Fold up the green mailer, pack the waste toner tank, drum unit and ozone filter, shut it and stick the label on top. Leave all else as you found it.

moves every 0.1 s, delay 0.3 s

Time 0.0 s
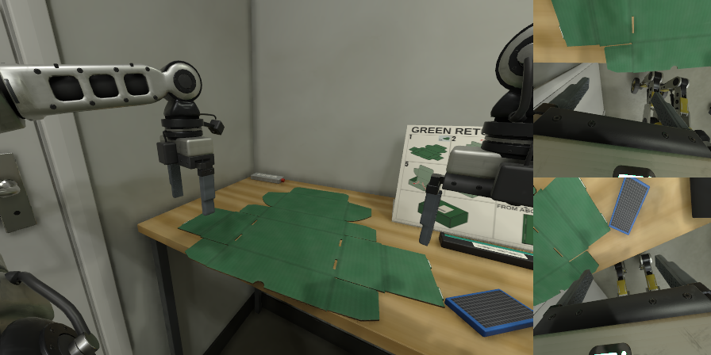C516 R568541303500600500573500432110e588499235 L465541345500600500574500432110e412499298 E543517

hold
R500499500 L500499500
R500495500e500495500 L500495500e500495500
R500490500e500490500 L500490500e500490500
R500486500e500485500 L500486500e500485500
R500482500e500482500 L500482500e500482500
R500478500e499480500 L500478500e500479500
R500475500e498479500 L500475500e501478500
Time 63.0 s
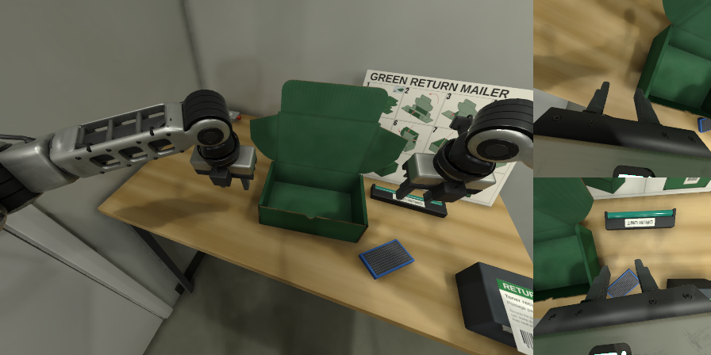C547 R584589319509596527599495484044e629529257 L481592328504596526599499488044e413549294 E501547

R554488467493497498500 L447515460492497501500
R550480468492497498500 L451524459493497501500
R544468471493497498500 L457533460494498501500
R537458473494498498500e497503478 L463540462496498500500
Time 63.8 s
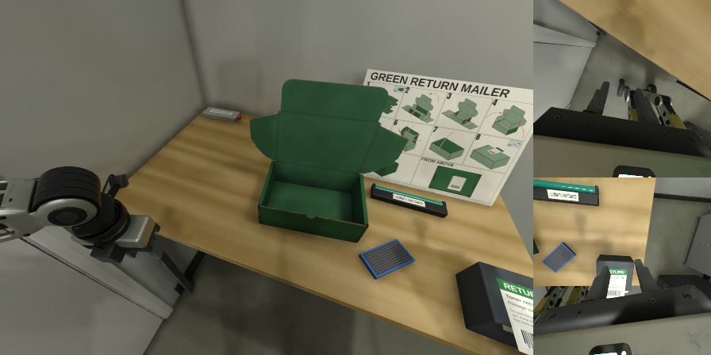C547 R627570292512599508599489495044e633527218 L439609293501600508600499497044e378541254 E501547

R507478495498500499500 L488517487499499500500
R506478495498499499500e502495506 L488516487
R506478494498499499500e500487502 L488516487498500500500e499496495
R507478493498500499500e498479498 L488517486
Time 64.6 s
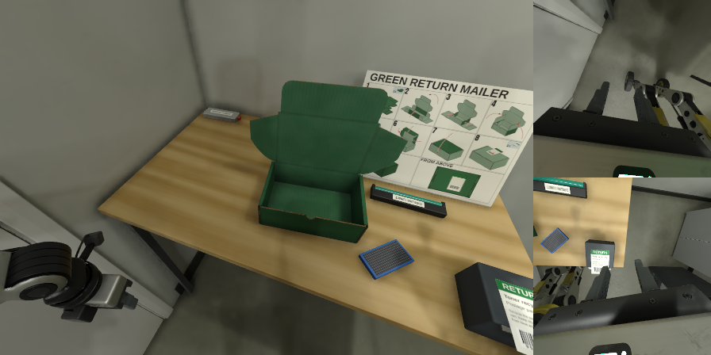C547 R636544284513599502599487498044e633524218 L424631276501600503600499498044e375536240 E501547

R505483496e495481497 L491513490
hold
R501499500500500499500 L500500499
L500500500
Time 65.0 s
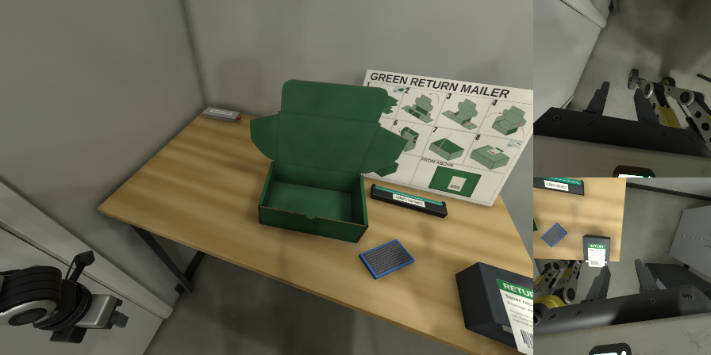C547 R639533281513599500599487499044e630512216 L418638269500600501600500500044e374535237 E501547

hold
B500500502
B501500508
B504500517
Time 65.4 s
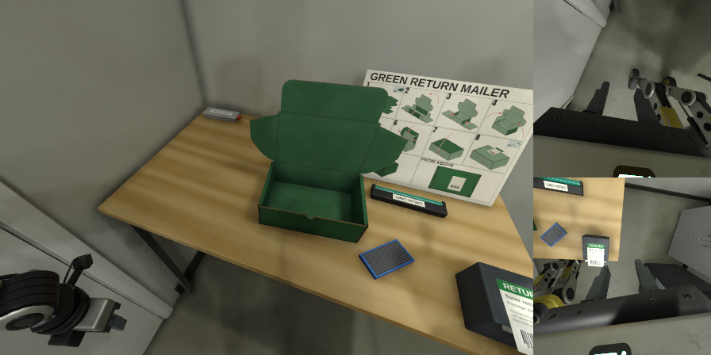C547 R640532280514599500599486499044e630510215 L418639269500600501600500500044e374535237 E501547

B506500525
B508500532
R499500501 L500500500 B509500539
B510501546
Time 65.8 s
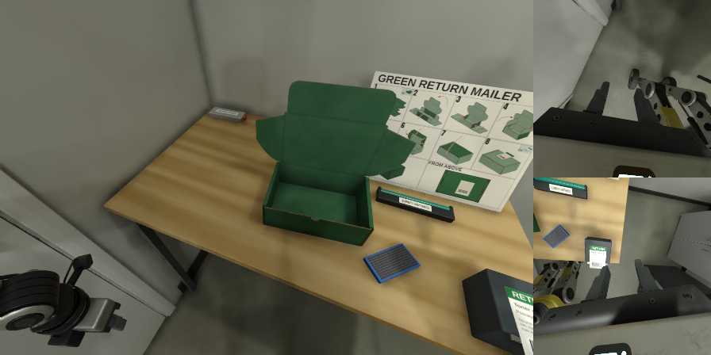C547 R640532280514599500599486499044e630510214 L418639269500600501600500500044e374535238 E501547

B512501552
B514501558
R500500501 B515501563
R500500501500499500500 L500500499 B515501568
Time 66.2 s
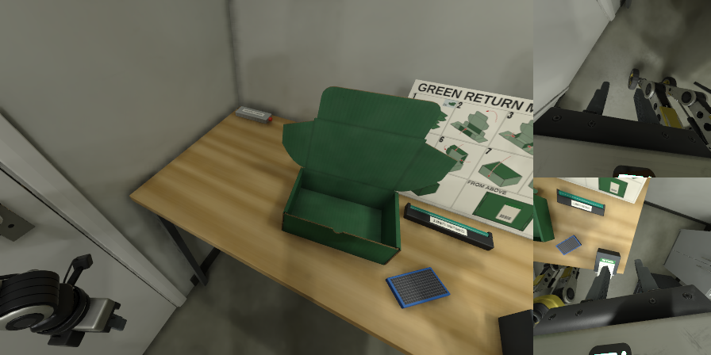C547 R639532281514599500599486499044e630510213 L417639269500600501600500500044e375535239 E501547

B516501572
R500500500 B517501575
B518501578
B518501580
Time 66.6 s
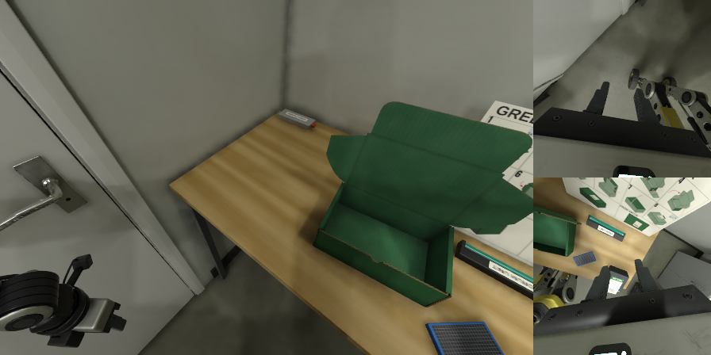C547 R639532281514599500599486500044e630510212 L418639268500600501600500500044e375535240 E501547

B519501580
B519502580
B519502581
B518501580
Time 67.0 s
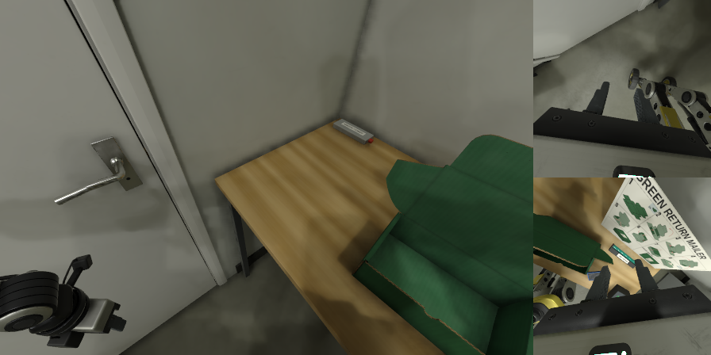C547 R639532281514599500599486500044e630510211 L418639268500600501600500500044e375535240 E501547

B517501577
R500500500 L500500500 B517501574
B516501571
B515501567
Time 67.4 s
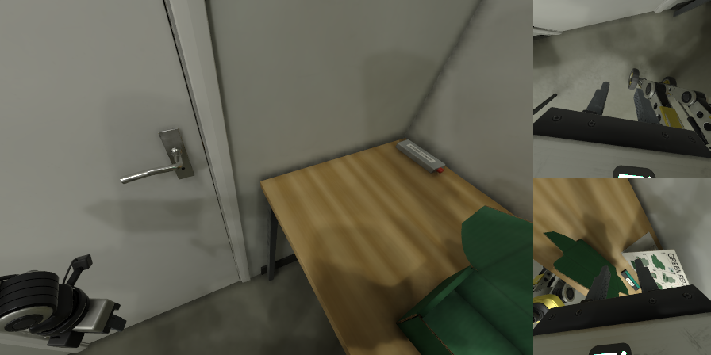C547 R639532281514599500599486500044e630510211 L418639268500600501600500500044e375535240 E501547

R500500499 B514501562
B513501556
B512501550
B511500544
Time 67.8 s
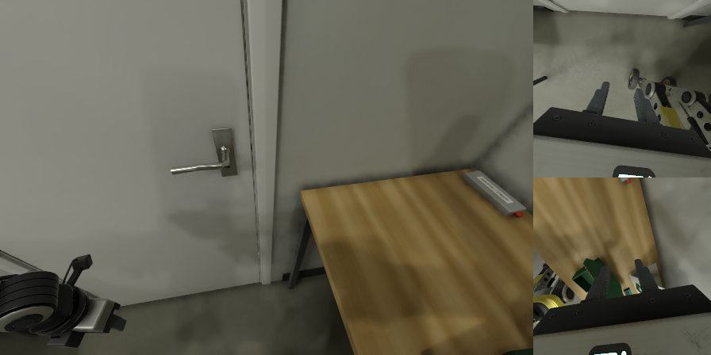C547 R639532281514599500599486500044e630510212 L418639268500600501600500500044e375535239 E501547

R500500499 B509500537
R501500499 B507500530
L500500500 B505500523
B503500515
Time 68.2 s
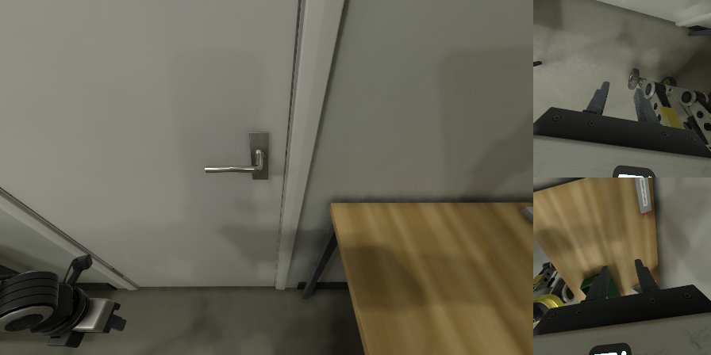C547 R639532281514599500599486500044e630510214 L418639268500600501600500500044e374535238 E501547

R501500499500501500500 L501500501 B501500507
B506500501
B519500499
R500501502 B532500499
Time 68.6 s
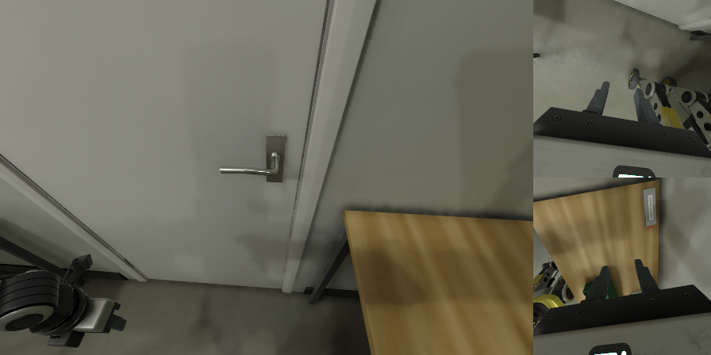C547 R640532281514599500599486500044e630510215 L418639268500600501600500500044e374535237 E501547

B535500499
B526500500
hold
hold
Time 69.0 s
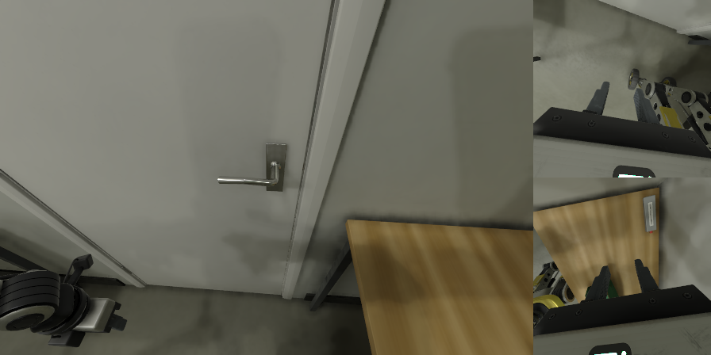C547 R640532280514599500599486499044e630510213 L418639269500600501600500500044e374535235 E501547

hold
hold
hold
hold
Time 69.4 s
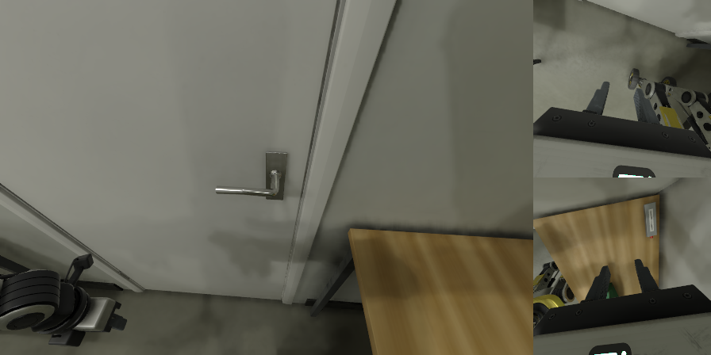C547 R640532280514599500599486499044e630510216 L418639269500600501600500500044e374535238 E501547

hold
hold
hold
E488500
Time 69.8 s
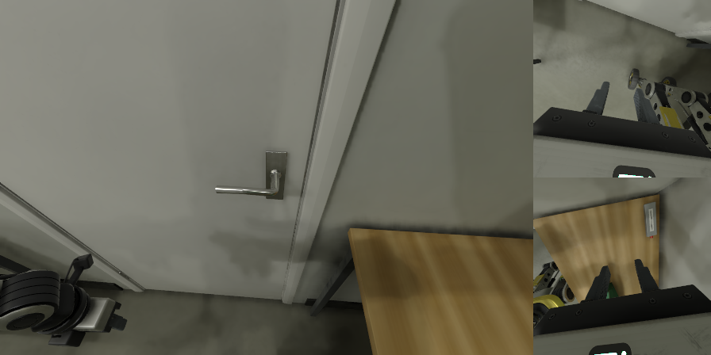C547 R640532280514599500599486499044e630510216 L418639269500600501600500500044e374535237 E501547

E461498
E428496
E401495
E390494
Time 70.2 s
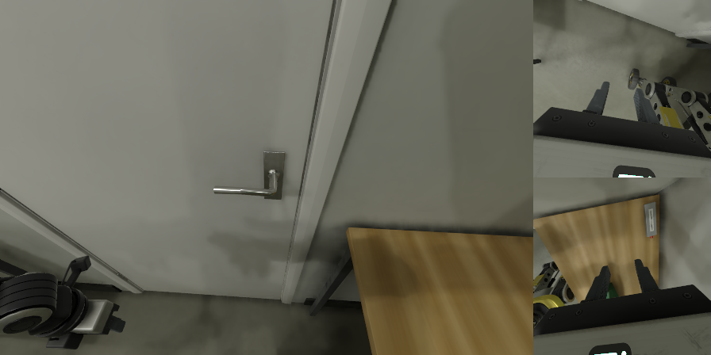C547 R638532284514599501599486502044e630510219 L417639266500600501600500502044e374535234 E499547

E398495
E424496
hold
hold
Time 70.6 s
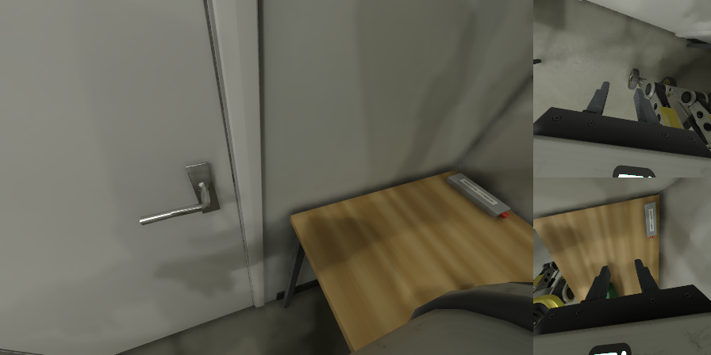C545 R605533333513599506590486542044e624510270 L409639228500600500591500542044e383536181 E476546

hold
hold
hold
hold
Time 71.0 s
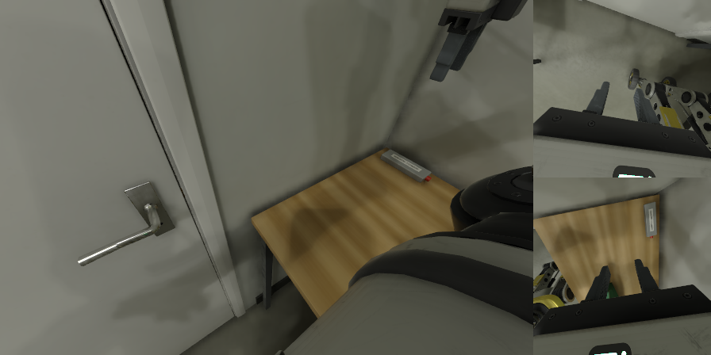C545 R582533351511599509580486559044e613510293 L411639209499600500580500560044e395536157 E464545

hold
R519508515500500500533e499487493
R538516530e496475490
R546518535e492474497
R545518536e492488509
R543520536e493504520
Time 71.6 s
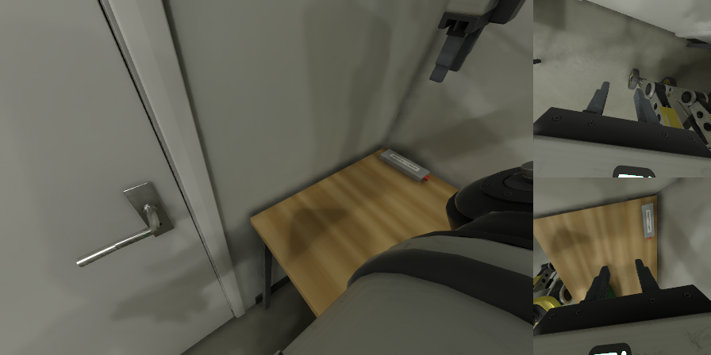C545 R587535356511599508580486559061e613508293 L411639208500600500580500560044e396536157 E464545

R541526535
R534536531
R525546526500501500500
R515553520
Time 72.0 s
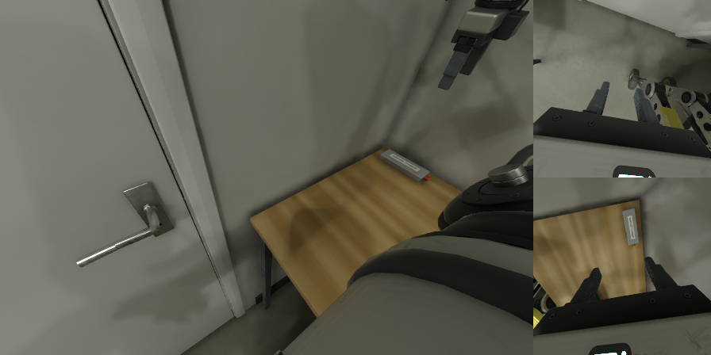C545 R606544372511599508580486559077e609503296 L411639208499600500580500560044e395536157 E464545

R507557515
R504558511
R503559509
R503559507
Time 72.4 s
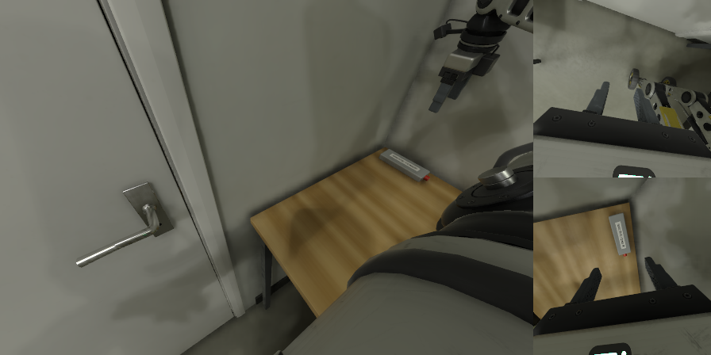C545 R615565382511599507580487558077e607514305 L411639208500600500580500560044e395536157 E464545

R504559505
R504559503
R503554503
R502533502
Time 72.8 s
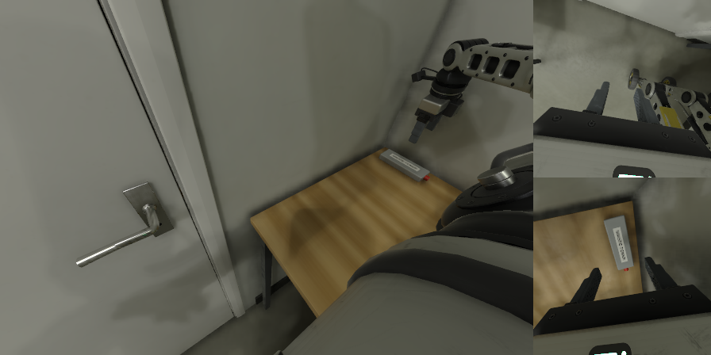C545 R617592386511599508580487558077e605524310 L411639208500600500580500560044e395536157 E464545

R501510500
hold
hold
hold
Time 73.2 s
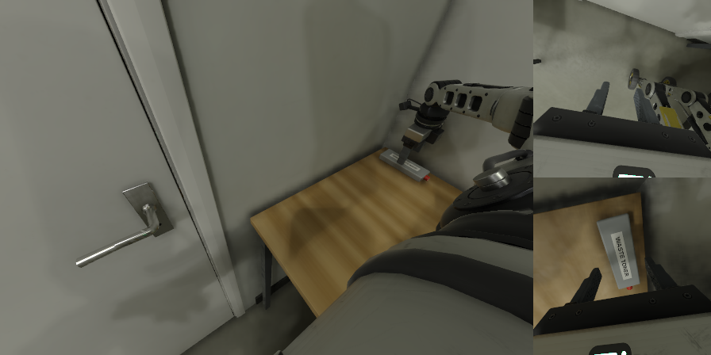C545 R618610387511599508580487558077e601535314 L411639208499600500580500560044e395536157 E464545

hold
R500509501
R501518501
R500521501
R500519501
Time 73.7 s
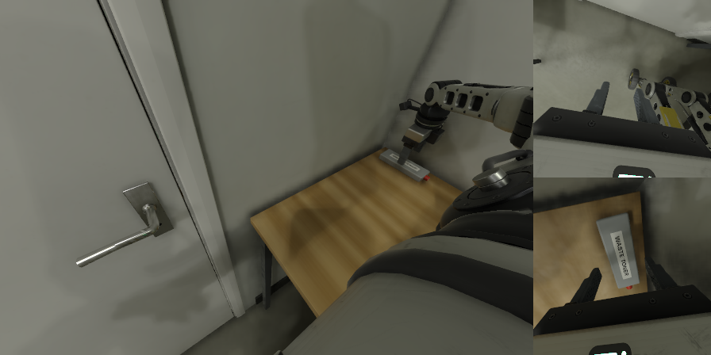C545 R618610387511599508580486558077e602535314 L411639208499600500580500560044e395536157 E464545

R500514500
R500508500
hold
R500501500
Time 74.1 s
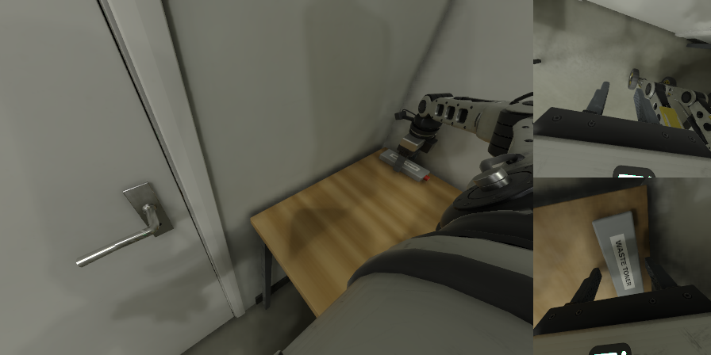C545 R618619387511599508580487558077e599541315 L411639208500600500580500560044e395536157 E464545

hold
hold
R500500500500500500460
R500500500500500500460
R500500500500500500460
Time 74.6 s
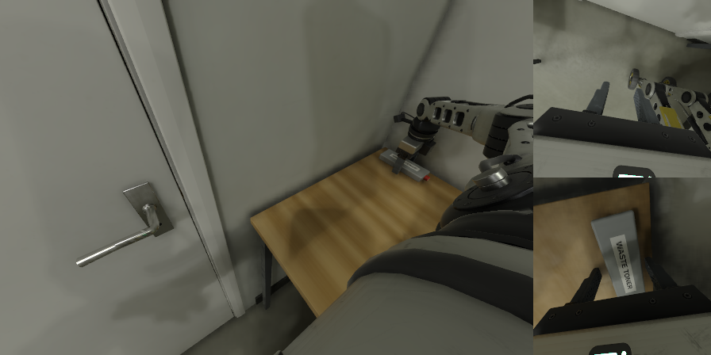C545 R618621387511599508580486558077e598542316 L411639208499600500580500560044e395536157 E464545

R500500500500500500490
R500500500500500500490
R500500500500500500490
hold
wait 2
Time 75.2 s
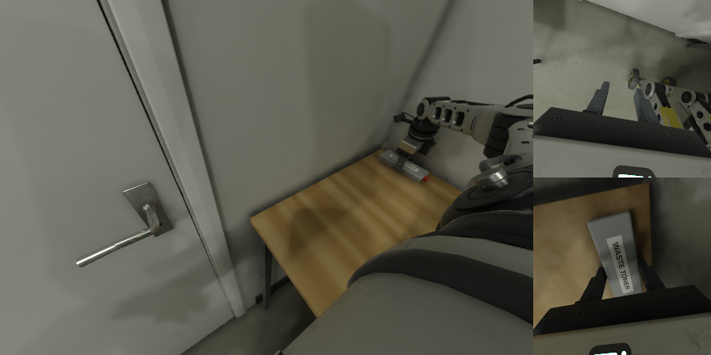C545 R618621387511599508580486558056e598542316 L411639208499600500580500560044e395536157 E464545

hold
R500496500
R500490500
R500473499
R498457498
R497447498
R496445498
R495443497
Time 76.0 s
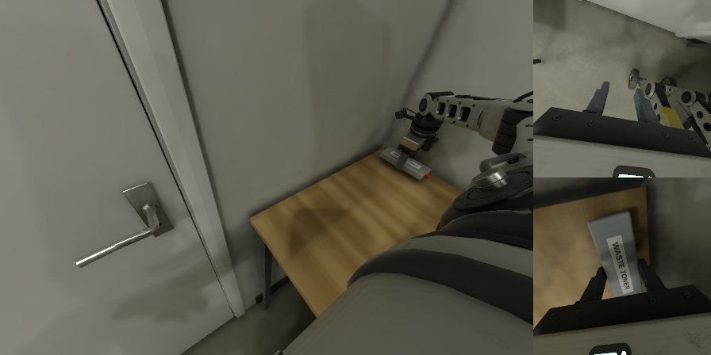C545 R618615387511599508580486558056e600538314 L411639208499600500580500560044e395536157 E464545

R495442495
R496442493
R496443491
R495443490
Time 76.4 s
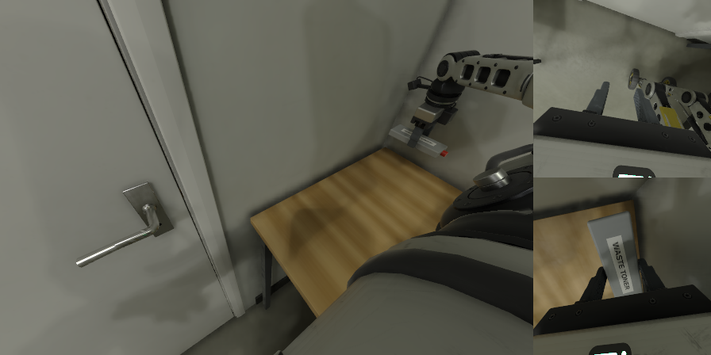C545 R616591386511599508580486558056e605524310 L411639208499600500580500560044e395536157 E464545

R495443488
R490446484
R482451480
R472461474e504477479
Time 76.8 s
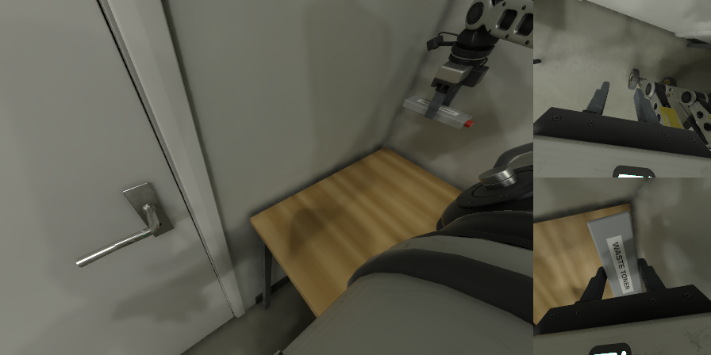C545 R614565382511599508580486558056e607514305 L411639208499600500580500560044e395536157 E464545

R463472469e505479476
R457480466
R455485466
R455487466e499481480
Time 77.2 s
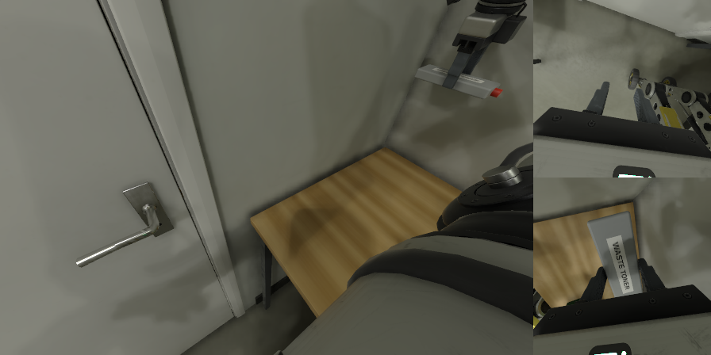C545 R607544373511599508580486558056e608505298 L411639208499600500580500560044e395536157 E464545

R458488468e496477482
R473493479
hold
R499501501
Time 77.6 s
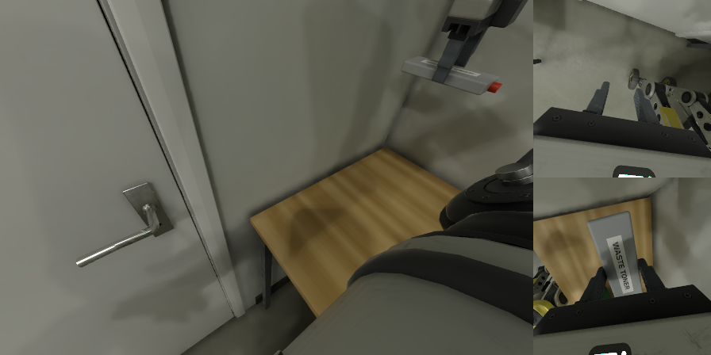C545 R588536358512599509580485558056e610497288 L411639208499600500580500560044e395536157 E464545

hold
B499500500
B490500500
B475500500
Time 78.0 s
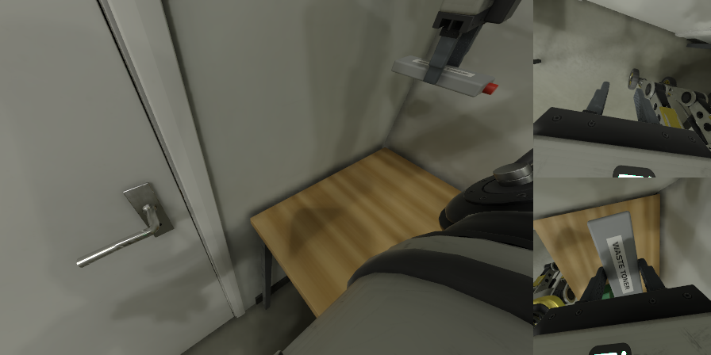C545 R581534352511599508580486558056e609494286 L411640208499600500580500560044e395536157 E464545

B463500501
B460500501
B467500500
B483500500
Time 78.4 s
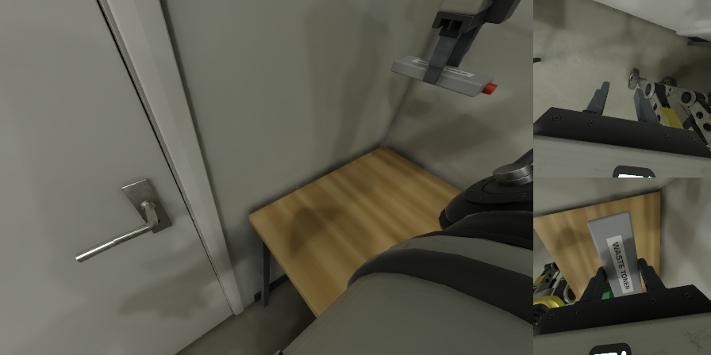C545 R581534352511599507580486558056e610494285 L411640208500600500580500560044e396536156 E464545

B496500498
B501500492
B499500485
B495500478
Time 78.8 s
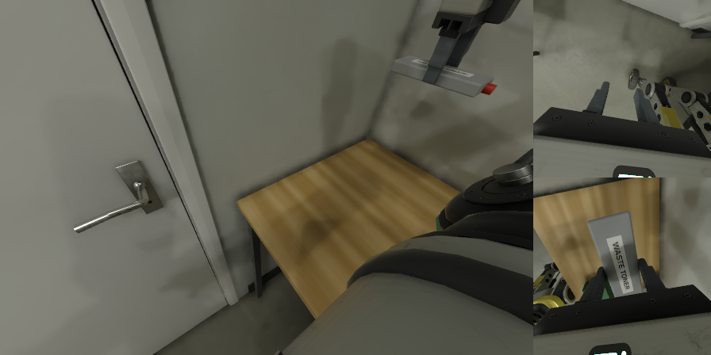C545 R581534352511599508580486558056e609495287 L411640209499600501580500560044e395536158 E464545

R502500498 B493500471
R501500499 B491500464
L500500501 B490500458
B489501452
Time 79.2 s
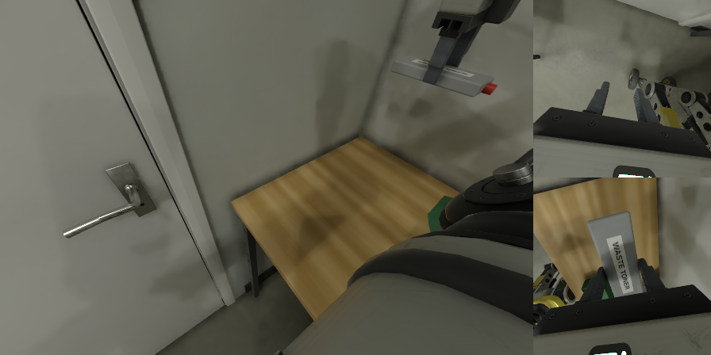C545 R581534352511599508580486558056e609494286 L411640208500600500580500560044e395536157 E464545

R501499499 B488501446
B487501441
L500500500 B486501436
B485501432
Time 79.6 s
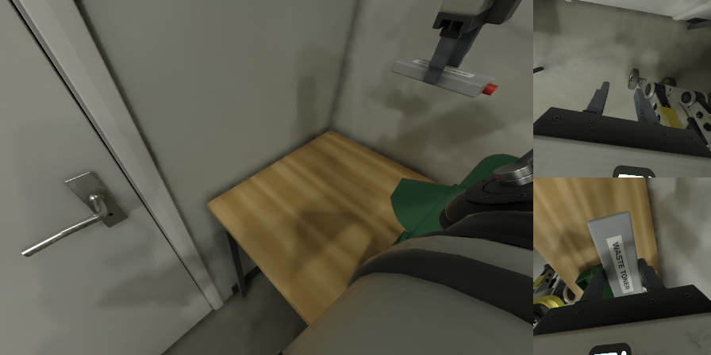C545 R581534352511599508580486558056e609495286 L411640209499600500580500560044e395536157 E464545

B484501428
L500500500 B483501425
B482501423
R500499499500500499500 B482501421
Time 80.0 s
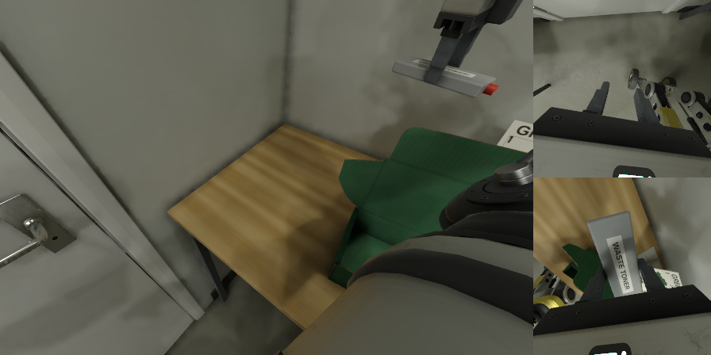C545 R581534352511599508580486558056e610495286 L411640209500600500580500560044e395536157 E464545

B482501419
R500500500 B482502418
B482502418
B482501419
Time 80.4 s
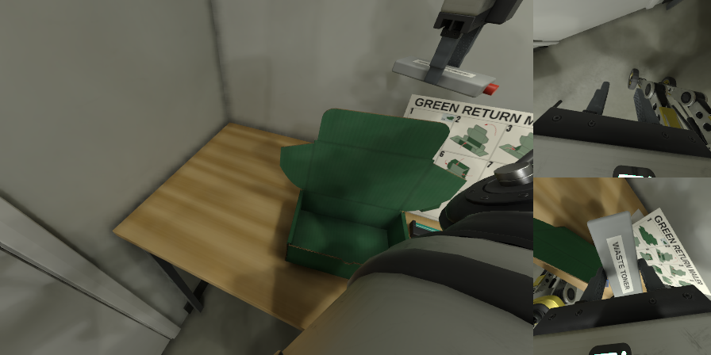C545 R581534352511599508580486558056e609494286 L411640209500600500580500560044e395536157 E464545

B482501420
R500499500 B482501422
B483501424
B484501427
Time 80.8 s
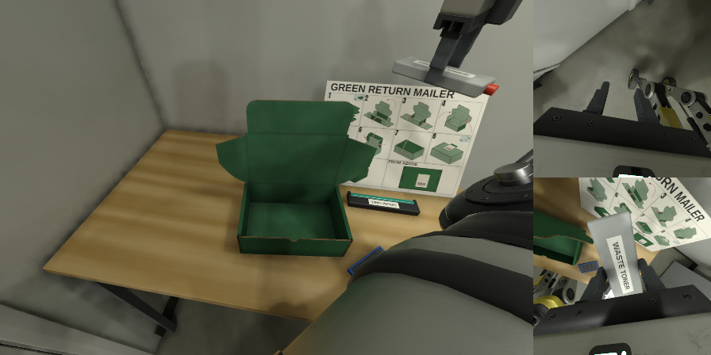C545 R582534352511599508580486558056e609494286 L411640209500600500580500560044e395536157 E464545

B485501430
B485501434
B486501439
B487501444
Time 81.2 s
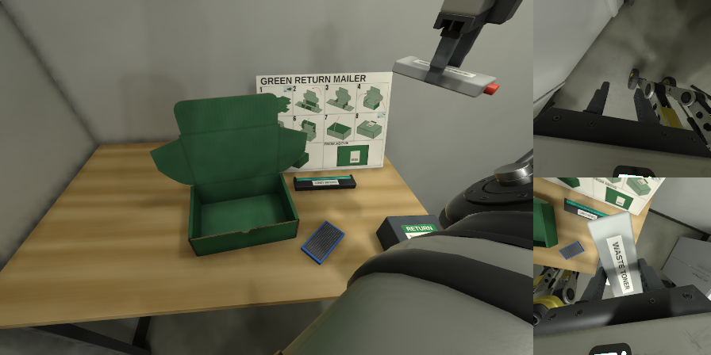C545 R582534352511599508580486558056e609494286 L411640209500600500580500560044e395536157 E464545

B489501450
B490500455
R499500500 B492500461
R499500501 L500500499 B493500468
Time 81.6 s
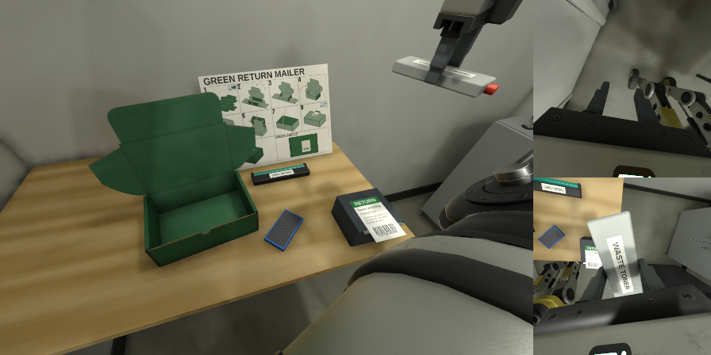C545 R582534352511599508580486558056e609494286 L411640209499600500580500560044e395536157 E464545

B494500475
R499499500 B496500482
B498500489
hold
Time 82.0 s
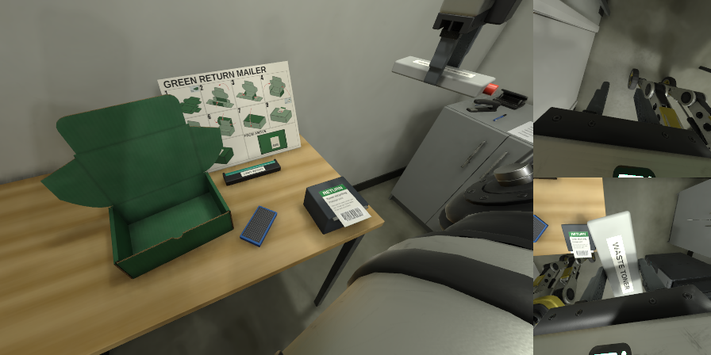C545 R581534352511599508580486558056e609494286 L411640209499600500580500560044e395536157 E464545

hold
R499499500
hold
hold
